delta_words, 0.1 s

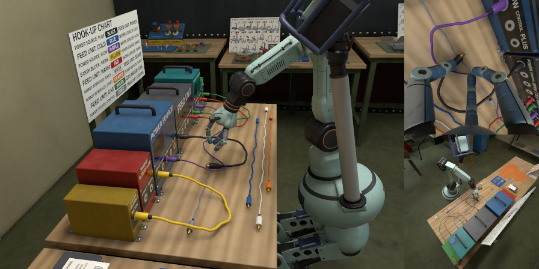R 14 605 1117, -43 90 4, -28 -17 95, 24, tips 0 -40 146, 9 5 147, -9 5 146. Base. Camera 719, -2 46 89, 100 5 0

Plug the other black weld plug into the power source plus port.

R right 3 down 6 near 8 tipnear 1 cw 8 tipleft 3 open 1t500500500i500500500m500500500 B500500500
